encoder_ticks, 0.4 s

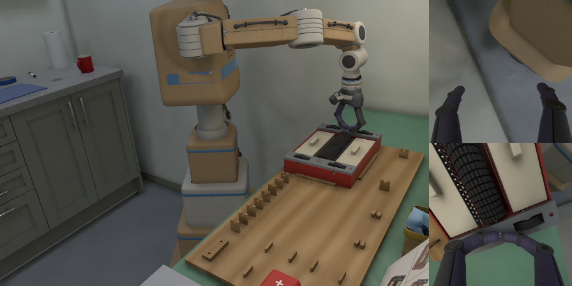R joints 93 2 -112 54 -73 14 21, 476 -143 888, 0 0 -100, -54 84 0, 3, tips 0 -10 130, 0 9 130. L joints -17 12 -16 39 -4 -14 60, 47 333 463, 9 0 -100, -76 -65 -6, 126, tips 0 75 146, 0 -74 147. Torso joints 528. Base. Camera 194 -1277 1409, -13 89 -43, 99 10 -9
3103,2068,777,2662,1215,2208,2287,3,0,-10,130,0,9,130,1857,2180,1869,2491,1998,1890,2735,126,0,75,146,0,-74,147,528,0,0,2048

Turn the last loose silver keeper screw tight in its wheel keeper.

3101,2066,776,2654,1214,2210,2849,0,0,1,123,0,-10,118,1857,2180,1869,2491,1998,1890,2735,126,0,75,146,0,-74,147,529,0,0,2048
